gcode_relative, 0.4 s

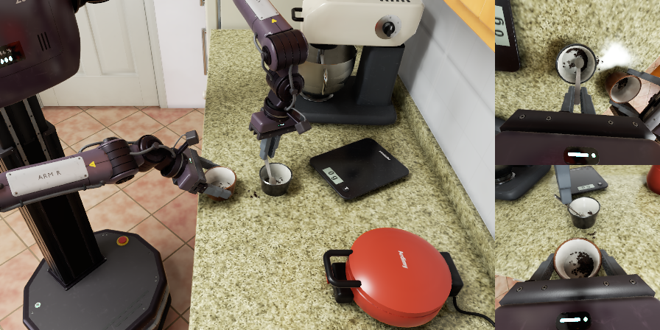R 452 226 35, 43 66 -62, 84 -54 0, 83. L 508 341 82, -10 -9 -99, -33 -93 12, 11. Camera 962 -299 762, -46 57 -68, 77 64 2

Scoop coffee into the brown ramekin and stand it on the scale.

T1 G91 G1 X0.1 Y-0.3 Z0.0 A0.0 B0.0 C0.0 S70.0
T2 G91 G1 X3.4 Y9.0 Z1.9 A4.3 B1.5 C-13.4 S0.2
